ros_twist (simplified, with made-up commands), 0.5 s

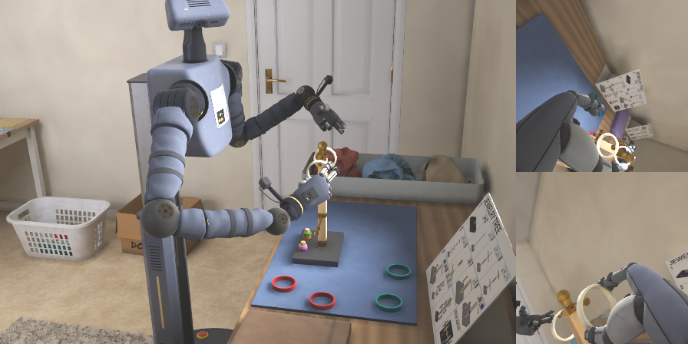R 437 -108 313, -1 100 0, 87 1 50, 64, tips 14 10 125, 24 90 128, 6 87 125, -10 43 56, -22 42 51. L 429 258 377, 18 -97 15, -71 -2 71, 86, tips 15 4 124, 24 -97 126, 7 -98 125, -10 -40 66, -22 -39 60. Base. Camera 654 -1616 892, -24 91 -35, 97 24 -4

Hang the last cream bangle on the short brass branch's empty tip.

right_twist: {linear: {x: -0.007, y: 0.048, z: 0.001}, angular: {x: 0.03, y: 0.01, z: 0.00}}
right_gripper: {position: 0.049}
right_thumb: {thumb_x: 0.003, thumb_y: 0.002, thumb_z: -0.002}
right_index: {index_x: 0.000, index_y: 0.000, index_z: 0.000}
right_middle: {middle_x: 0.000, middle_y: 0.000, middle_z: 0.000}
right_ring: {ring_x: 0.000, ring_y: 0.000, ring_z: 0.000}
right_little: {little_x: 0.000, little_y: 0.000, little_z: 0.000}
left_twist: {linear: {x: 0.000, y: 0.000, z: 0.000}, angular: {x: 0.00, y: 0.00, z: 0.00}}
left_gripper: {position: 0.086}
left_thumb: {thumb_x: 0.000, thumb_y: 0.000, thumb_z: 0.000}
left_index: {index_x: 0.000, index_y: 0.000, index_z: 0.000}
left_middle: {middle_x: 0.000, middle_y: 0.000, middle_z: 0.000}
left_ring: {ring_x: 0.000, ring_y: 0.000, ring_z: 0.000}
left_little: {little_x: 0.000, little_y: 0.000, little_z: 0.000}
cmd_vel: {linear: {x: 0.000, y: 0.000}, angular: {z: 0.000}}
